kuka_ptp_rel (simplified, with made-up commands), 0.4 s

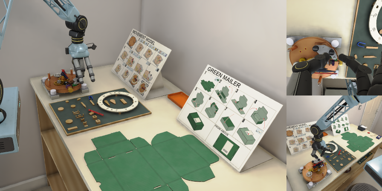R joints -67 34 -20 106 16 43 117, 461 503 110, 0 0 -100, 20 -98 0, 24, tips 0 -24 176, 30 125 157, 0 23 178, -30 125 157. Torso joints 524. Base. Camera 290 -1028 804, 29 83 -47, 95 -31 5

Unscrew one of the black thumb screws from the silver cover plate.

PTP_REL {A1 -1.37, A2 0.37, A3 -0.93, A4 -0.35, A5 0.37, A6 -0.01, A7 3.62}
GRIP(24.1)
